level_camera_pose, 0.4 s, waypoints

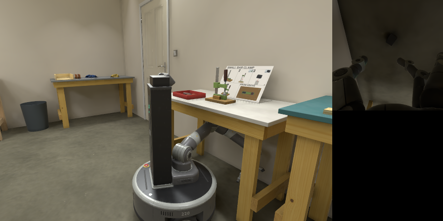R 698 948 1349, -2 99 17, -76 9 -64, 80, tips 0 -67 176, 30 125 157, 0 36 178, -30 124 157. Base. Camera 1043, 0 25 97, 100 1 0
R675737587498599517424509436080t500500500i500500500m500500500r500500500 B500500500

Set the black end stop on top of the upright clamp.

R674738586484598511459503409060t500523500
